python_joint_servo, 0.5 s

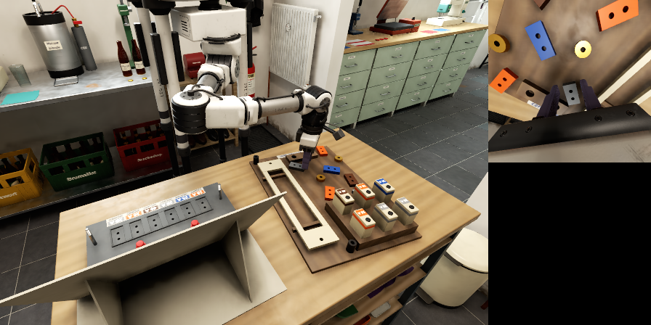R joints 45 90 -94 129 88 -87 48, 588 125 49, 0 0 -100, 59 -81 0, 40. Torso joints 676. Base. Camera 1094 -418 579, -69 41 -60, 51 86 -1
arm.servo_j([0.782, 1.576, -1.644, 2.260, 1.529, -1.513, 0.846])
arm.gripper.move(0.040)
torso.move(0.676)
base.move(0.000, 0.000, 0.000)

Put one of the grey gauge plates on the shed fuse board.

arm.servo_j([0.822, 1.580, -1.631, 2.315, 1.537, -1.520, 0.861])
